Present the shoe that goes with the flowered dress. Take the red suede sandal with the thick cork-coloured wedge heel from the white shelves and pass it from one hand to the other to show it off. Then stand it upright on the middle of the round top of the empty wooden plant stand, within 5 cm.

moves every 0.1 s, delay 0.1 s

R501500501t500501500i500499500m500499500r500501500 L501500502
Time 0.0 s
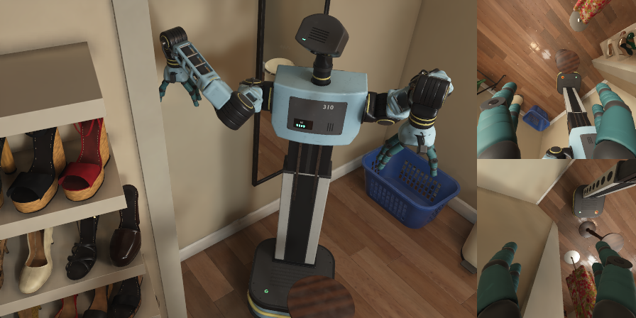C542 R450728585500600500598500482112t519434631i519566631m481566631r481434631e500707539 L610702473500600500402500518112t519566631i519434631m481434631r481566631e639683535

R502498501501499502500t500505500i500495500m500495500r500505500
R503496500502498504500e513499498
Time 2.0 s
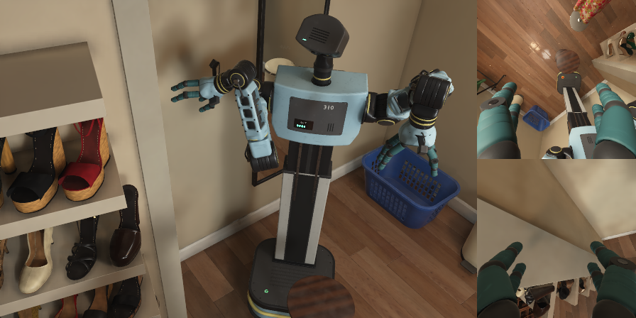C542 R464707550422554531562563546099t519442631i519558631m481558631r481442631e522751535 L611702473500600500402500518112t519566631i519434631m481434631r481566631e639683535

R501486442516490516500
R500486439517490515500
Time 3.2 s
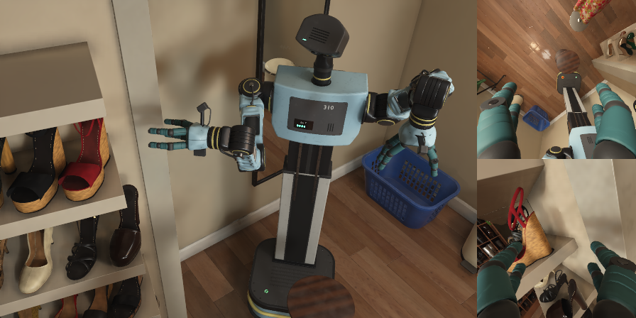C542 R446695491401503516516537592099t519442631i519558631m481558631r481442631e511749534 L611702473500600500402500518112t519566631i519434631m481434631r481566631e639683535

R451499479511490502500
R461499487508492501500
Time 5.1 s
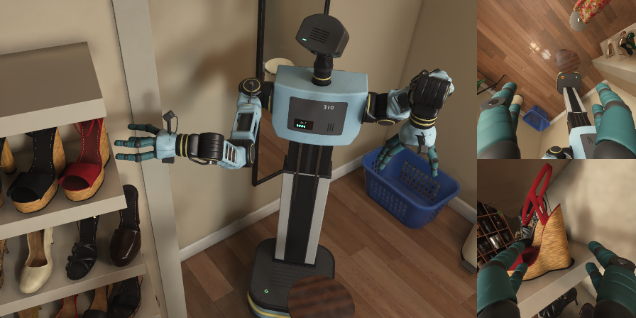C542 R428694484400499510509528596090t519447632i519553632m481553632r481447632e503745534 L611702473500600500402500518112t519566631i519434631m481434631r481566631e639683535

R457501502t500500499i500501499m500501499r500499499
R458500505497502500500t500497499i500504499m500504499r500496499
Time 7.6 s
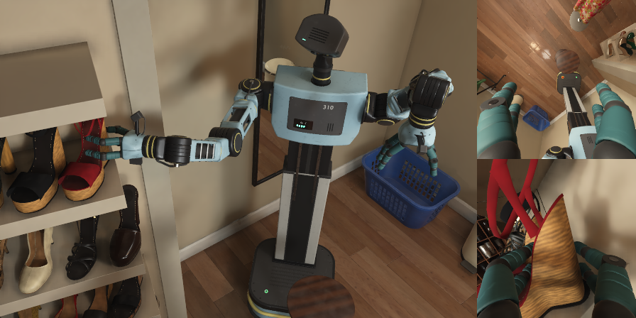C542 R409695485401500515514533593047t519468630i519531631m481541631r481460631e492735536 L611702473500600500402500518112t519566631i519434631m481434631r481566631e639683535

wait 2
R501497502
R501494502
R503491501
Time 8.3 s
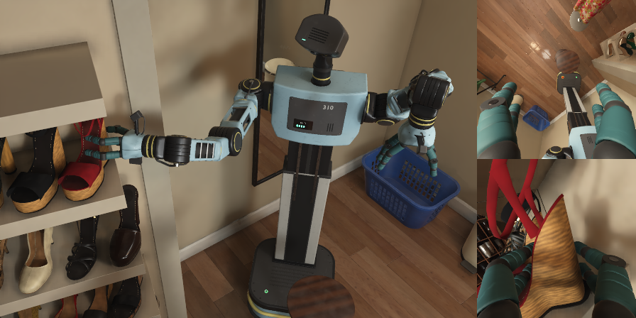C542 R409694485401500515514532594047t519468630i519531631m481541631r481460631e492733536 L610702473500600500402500518112t519566631i519434631m481434631r481566631e639683535

R506494503
hold
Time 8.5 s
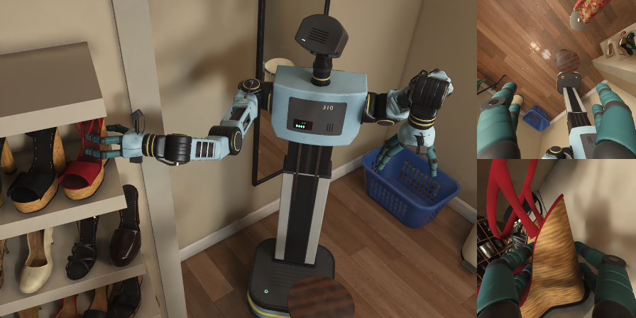C542 R409692485401500515514532594047t519468630i519531631m481541631r481460631e492733536 L610702473500600500402500518112t519566631i519434631m481434631r481566631e639683535

R502497503
hold
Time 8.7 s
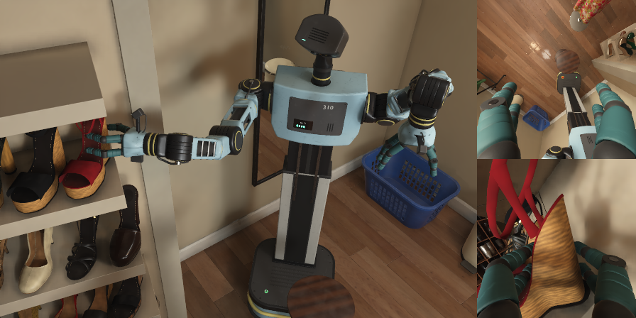C542 R410692485401500515514532594047t519468630i519531631m481541631r481460631e492733536 L611702473500600500402500518112t519566631i519434631m481434631r481566631e639683535

hold
hold
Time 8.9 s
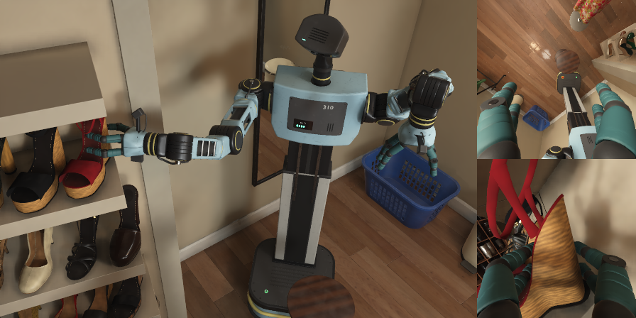C542 R410692485401500515514532594047t519468630i519531631m481541631r481460631e492733536 L610702473500600500402500518112t519566631i519434631m481434631r481566631e639683535

hold
R503498503
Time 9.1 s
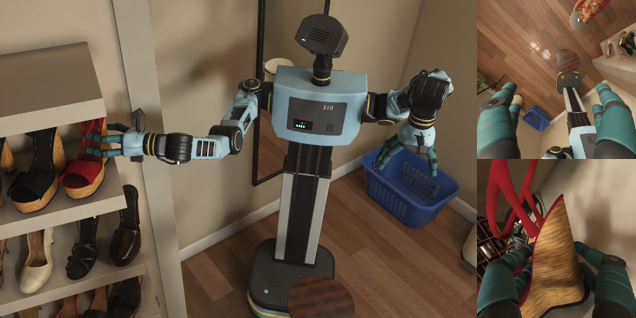C542 R410692485401500515514532594047t519468630i519531631m481541631r481460631e492733536 L610702473500600500402500518112t519566631i519434631m481434631r481566631e639683535

R504498503
hold
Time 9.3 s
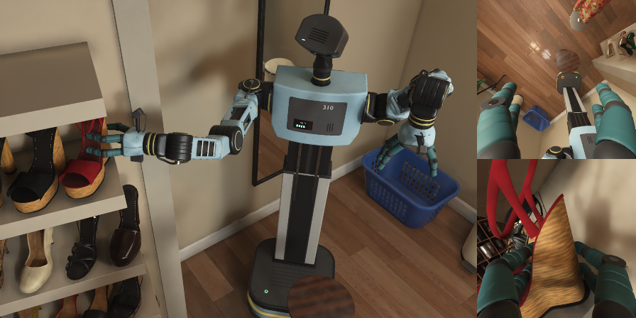C542 R410692485401500515514532594047t519468630i519531631m481541631r481460631e492733536 L610702473500600500402500518112t519566631i519434631m481434631r481566631e639683535

R503499503
hold
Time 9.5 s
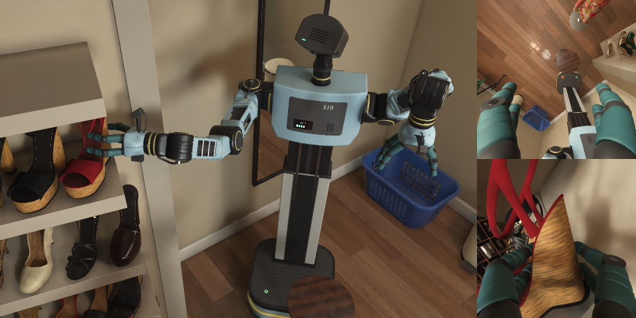C542 R410692485401500515514532594047t519468630i519531631m481541631r481460631e492733536 L610702473500600500402500518112t519566631i519434631m481434631r481566631e639683535

hold
hold
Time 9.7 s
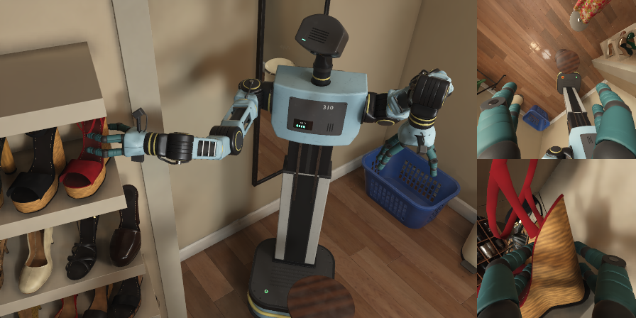C542 R410692485401500515514532594047t519468630i519531631m481541631r481460631e493733536 L610702473500600500402500518112t519566631i519434631m481434631r481566631e639683535

R511498501 L498505503498501502500t500495500i500505500m500505500r500495500
R521498500499499500500 L495511504496502503500t500496501i500507502m500507502r500493502
R536498497499498500500 L490519505493503506500t500486504i500522505m500522505r500478505
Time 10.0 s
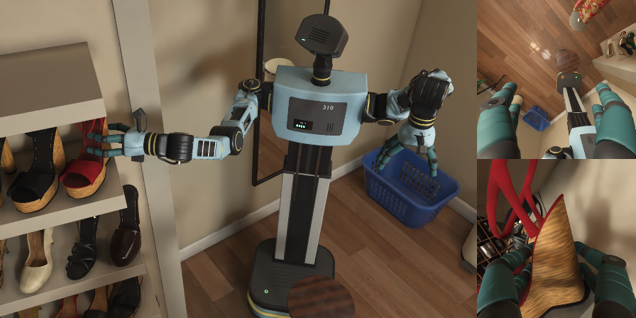C542 R410692485401500515514532594047t519468630i519531631m481541631r481460631e493733536 L610702473500600500402500518112t519565631i519435631m481435631r481565631e640683535

R548498495499496500500 L487526506491505508500t500496501i500506502m500506502r500494502
R558498493499493501500 L483533507488506510500t500488502i500519503m500519503r500481503
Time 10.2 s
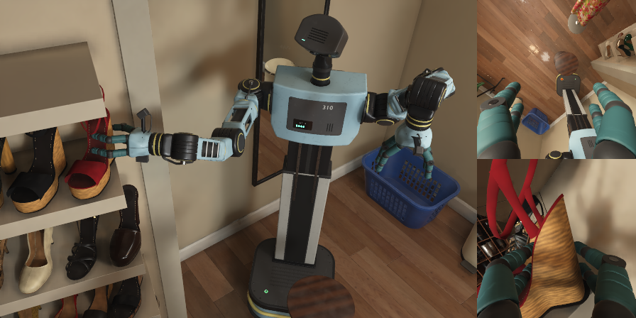C542 R416692484401500513513533594047t519468630i519531631m481541631r481460631e497736535 L608706473497600496402498520095t519557634i519446634m481446634r481554634e647683537

R565499492499490501500 L480538508487508511500t500503499i500497499m500497499r500503499e543514506
R568501491499486500500 L478540509486509512500t500493501i500512500m500512500r500488500
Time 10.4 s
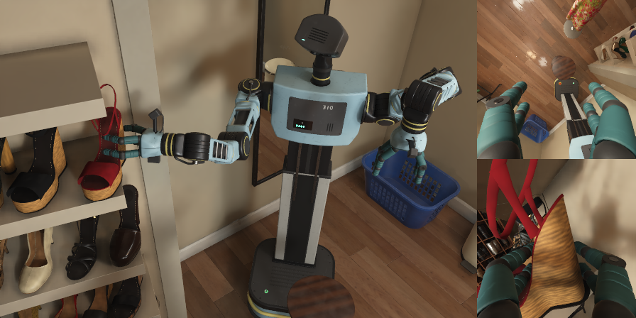C542 R426692482400500509509533594047t519468630i519531631m481541631r481460631e503741534 L605711474492599489403495523085t519553634i519452635m481452635r481548635e653684539

R569505490499483500500e539531502 L477541509485510513500t500508497i500486496m500486496r500514496
R566513488499480500500e533536506 L477540509485510513500
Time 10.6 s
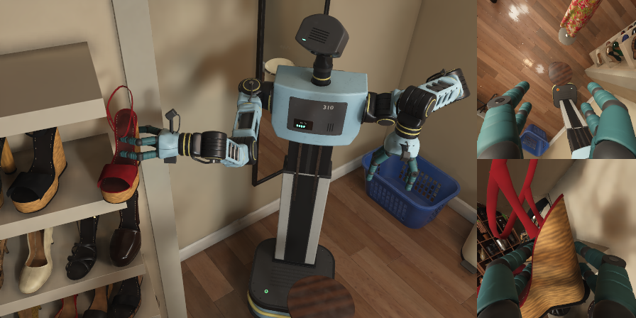C542 R434692481400500504503533594047t519468630i519531631m481541631r481460631e506743534 L602716474487598484404492527086t519554634i519452635m481452635r481548635e657685539

R562523487498478501500e520543511 L477540509485510513500
R557534485498477501500e512547515 L477540509485511512500
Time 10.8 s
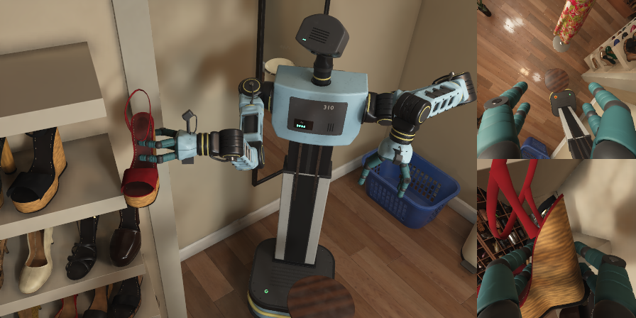C542 R447694478400500490491533594047t519468630i519531631m481541631r481460631e514752535 L597724475478594475407487535100t519559632i519443633m481443633r481557633e665690541

R551542483499476500500e505550520 L477540509485511512500
R546549482499476500500e502550523 L478540509485512511500
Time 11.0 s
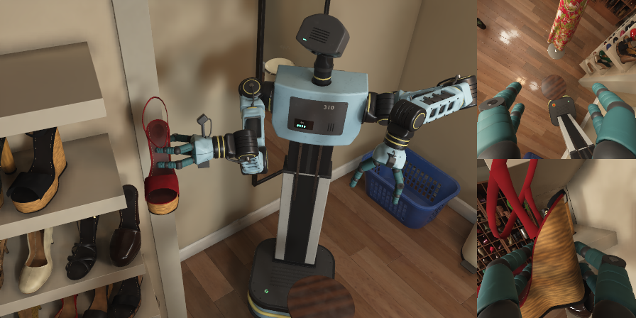C542 R456700475403499478479534592047t519468630i519531631m481541631r481460631e516761538 L594730476471591469410485541105t519560631i519439632m481439632r481561632e670693542

R541553483500476500500e503549527 L479539508486512511500
R538557484500475500500e505549532 L480539508486512511500e521531496
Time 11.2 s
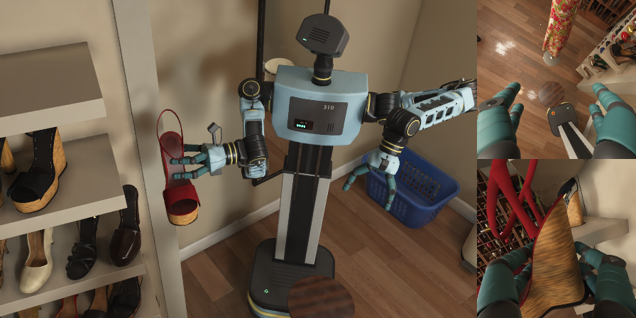C542 R462705473405499468469534589047t519468630i519531631m481541631r481460631e516765540 L591735477465587465413484546105t519561631i519439631m481439631r481561631e672695542

R536559486500475500500e506547536 L481538508486512511500
R534560489499475500500e504545540 L483538508486513511500
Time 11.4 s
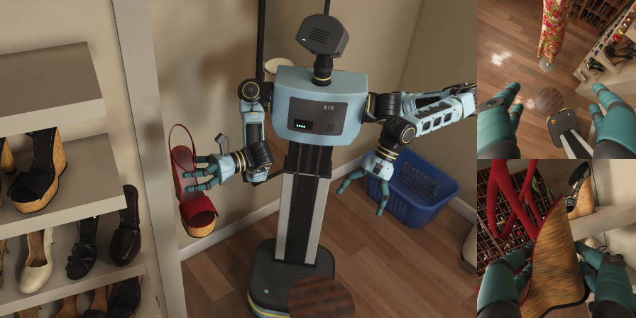C542 R468714469410498456458534584047t519468630i519531631m481541631r481460631e516773545 L588741478458582461417483553105t519561631i519439631m481439631r481561631e675698542

R532560491499475500500 L483537508486514511500e515531496
R531559494499475500500 L484537508486514511500e514534495
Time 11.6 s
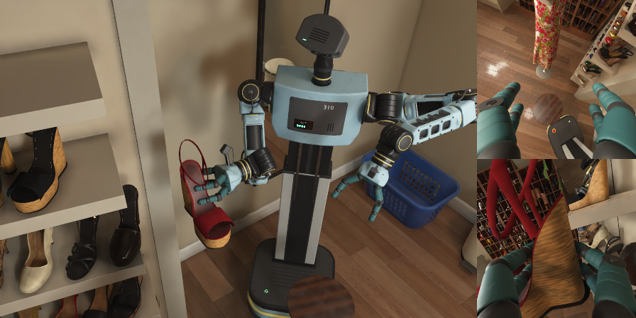C542 R476726466419498441444533576047t519468630i519531631m481541631r481460631e517784554 L584749479449575458423482561105t519561631i519439631m481439631r481561631e679705541

R529558495500475500500 L484536508487514511500e512534495
R529556498500475500500 L485535507487514510500e510532495
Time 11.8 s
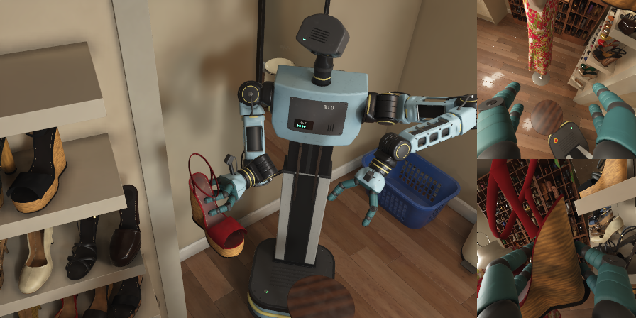C542 R479733465426498433436534569047t519468630i519531631m481541631r481460631e517787558 L582753479444570457428483567105t519561631i519439631m481439631r481561631e680708540

R528555500500475500500 L487535507487514510500e507532495
R528552503500475500500 L488534506488514510500e506530495
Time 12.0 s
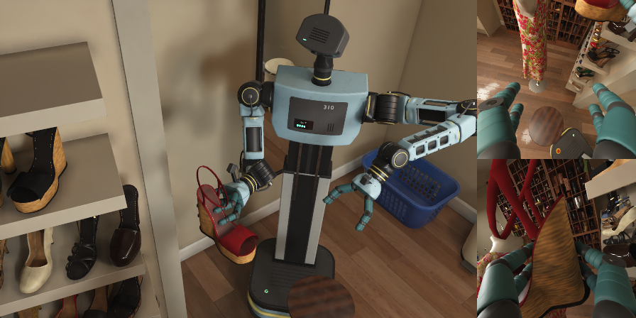C542 R484742464436498423427533560047t519468630i519531631m481541631r481460631e516792565 L579758480436564457434484573105t519561631i519439631m481439631r481561631e682713540

R528550506500475500500 L489534507488515510500
R528547509501475499500 L489533507488515510500
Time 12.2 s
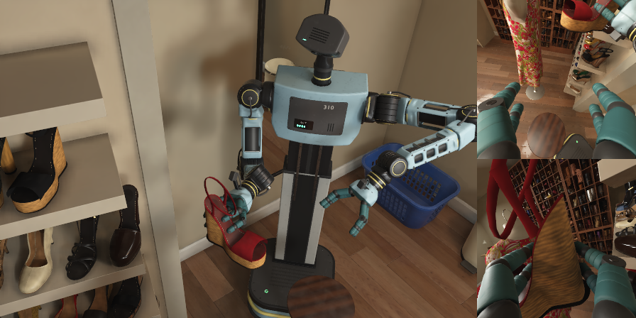C542 R489751464447498416420533550047t519468630i519531631m481541631r481460631e514796573 L577764481430557458440486579105t519561631i519439631m481439631r481561631e683718539

R528545511501475499500 L489532507488515510500e499523493
R526540513501476499500 L490530506490515510500e501538495
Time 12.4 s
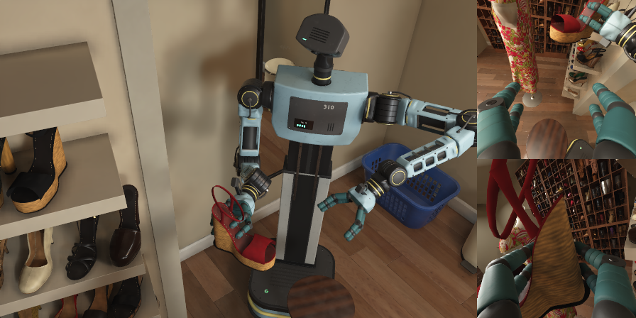C542 R494758465458498409414533539047t519468630i519531631m481541631r481460631e510799581 L575769482423551460448488585105t519561631i519439631m481439631r481561631e683722538

R525535514500477500500e477501525 L492527505491514509500e503550499
R525531516500477500500e459497532 L494526503491513509500
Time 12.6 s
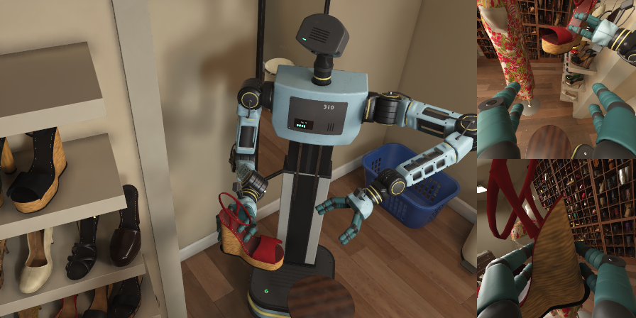C542 R500767467474499404409533524047t519468630i519531631m481541631r481460631e503800590 L573775483416543466458491590106t519561631i519439631m481439631r481561631e683731537

R526529519500477500500e447490530 L496526503491513509500
R526528522500477499500e440483527 L496524504491513510500
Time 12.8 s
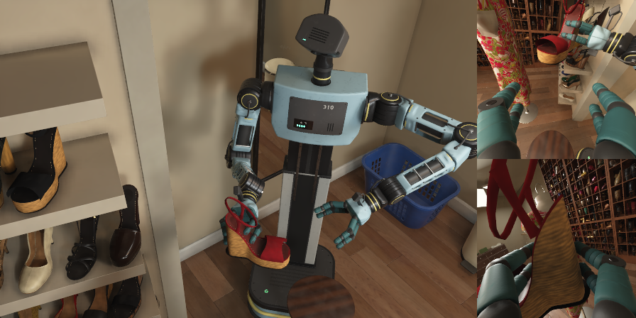C542 R504772469486498401406532513047t519468630i519531631m481541631r481460631e496800595 L572779483412538470465493594106t519561631i519439631m481439631r481561631e684740538

R525525523501478499500t500526492r500543486e445479522 L497520504492512509500
R521520520501481499500e455480516 L497516504493510508500e493547511
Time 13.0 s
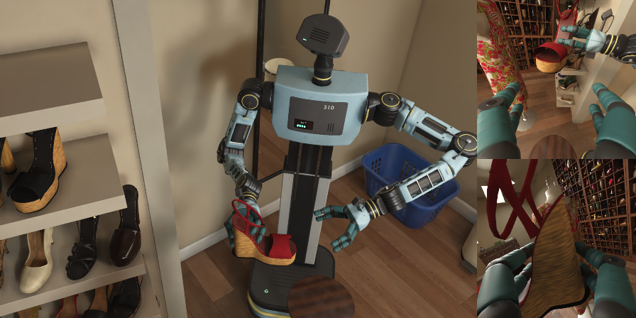C542 R508775471495498400405532504047t519468630i519531631m481541631r481460631e492799597 L571782484410534474471495596106t519561631i519439631m481439631r481561631e683745539

R517515516501485499500e466483510 L499512503495508507500
R511510511501489499500e477488505 L499509503496505505500
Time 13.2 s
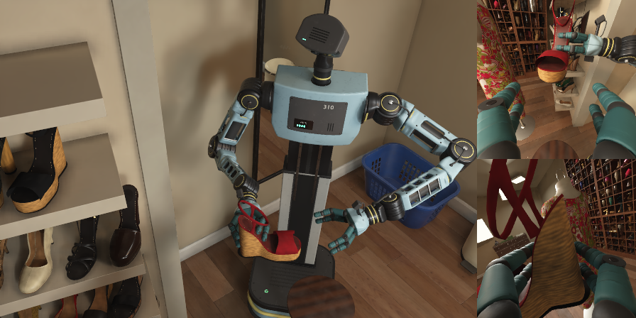C542 R512778475506499400406532494047t518468630i519531631m481541631r481460631e484796601 L570785484407529479477498597106t519561631i519439631m481439631r481561631e682752540

R506505507e486492502
hold
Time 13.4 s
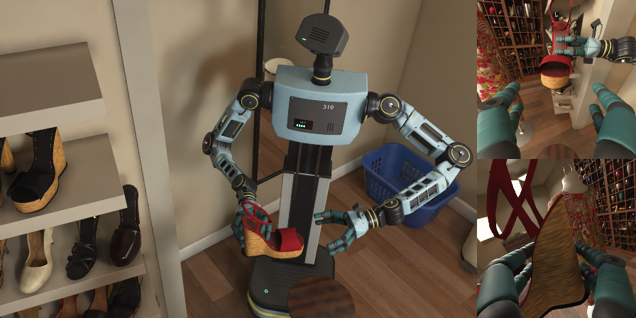C542 R514780476513499401406533488047t518468630i519531631m481541631r481460631e480793602 L570786485405526482481499598106t519561631i519439631m481439631r481561631e681758542

R501500503500499500500
hold
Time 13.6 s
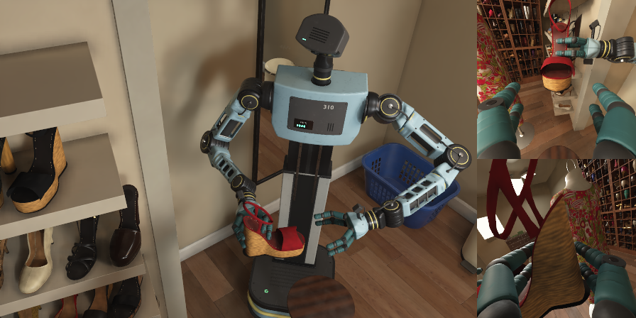C542 R515781477515500401407533486047t518468630i519531631m481541631r481460631e478792602 L570787484405524482481500598106t519561631i519439631m481439631r481561631e681759542

hold
R500499501500500499500
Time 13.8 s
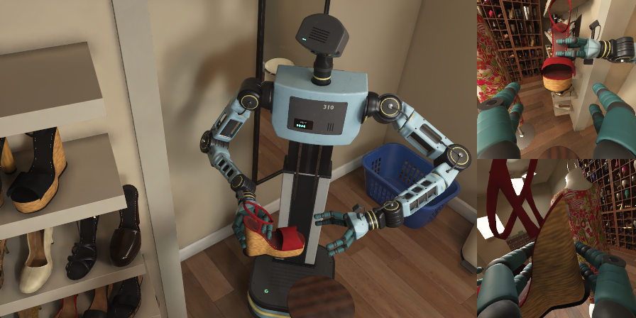C542 R515781477515500401407532485047t518468630i519531631m481541631r481460631e478792602 L570787485405524482481500598106t519561631i519439631m481439631r481561631e681759542

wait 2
L500499503
hold
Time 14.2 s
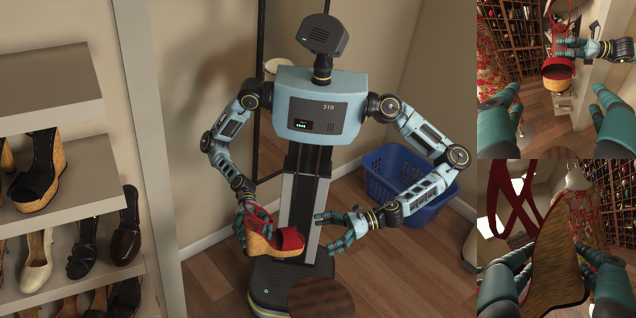C542 R515781477515500401407533485047t518468630i519531631m481541631r481460631e479792602 L570787485405524482481500598106t519561631i519439631m481439631r481561631e681759542

R500498502
hold
